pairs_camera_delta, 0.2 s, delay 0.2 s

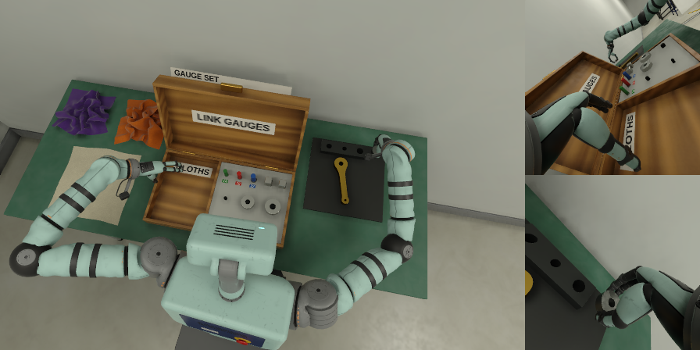R 423 -91 1140, 1 36 93, 19 -92 35, 33, tips 12 16 104, 18 60 105, 3 62 105. L -324 0 1051, 24 26 93, -90 43 11, 81, tips 13 10 103, 18 -89 104, 3 -90 105. Base. Camera 1107, 0 -36 -93

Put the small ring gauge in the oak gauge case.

R: position x=-71 y=+39 z=-27 rotation rx=-0.2 ry=-0.2 rz=+0.0 grip=-15 thumb thumb_x=+2 thumb_y=+26 thumb_z=-8 index index_x=-1 index_y=-17 index_z=-5 middle middle_x=+1 middle_y=-10 middle_z=-3 | L: position x=+0 y=+0 z=+0 index index_x=+0 index_y=+0 index_z=+0
